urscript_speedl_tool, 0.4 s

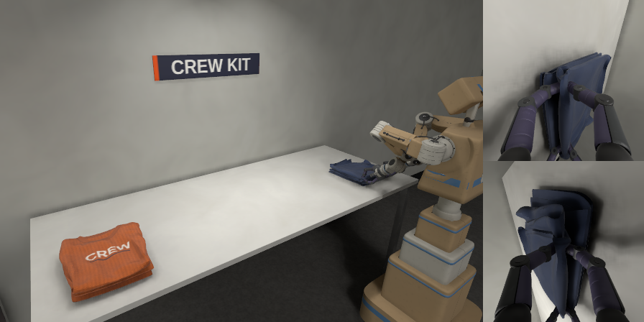R 913 784 1767, -44 65 62, 33 76 -56, 3, tips 0 -15 145, 0 5 145. L 753 782 1662, -39 65 65, -39 -76 52, 3, tips 0 12 145, 0 -8 144. Base. Camera 1633, 0 37 93, 100 -1 0

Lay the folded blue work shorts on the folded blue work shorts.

speedl(in_tool([0.002, 0.013, -0.007, 0.09, -0.02, 0.00]), a=5) # right
rq_move(255) # right
set_thumb([0.000, 0.000, 0.000]) # right
set_index([0.000, 0.000, 0.000]) # right
speedl(in_tool([-0.003, -0.011, -0.006, -0.07, 0.00, -0.02]), a=5) # left
rq_move(255) # left
set_thumb([0.000, 0.000, 0.000]) # left
set_index([0.000, 0.000, 0.000]) # left
set_base([0.000, 0.000, 0.000])
